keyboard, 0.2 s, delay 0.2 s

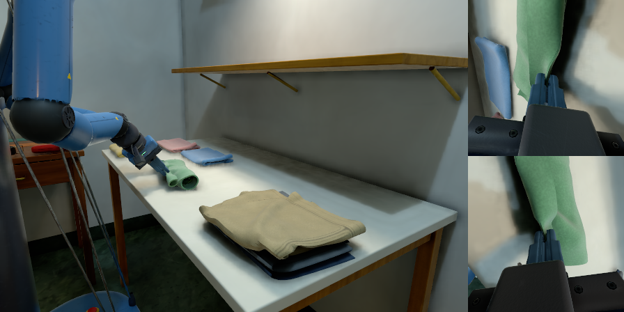R -233 295 962, 49 75 44, 73 -63 26, 4. L -293 307 1102, 67 69 27, -64 73 -25, 6. Base. Camera 350, 0 25 97, 100 0 0

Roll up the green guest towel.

R> f1 x3 L> f1 z2
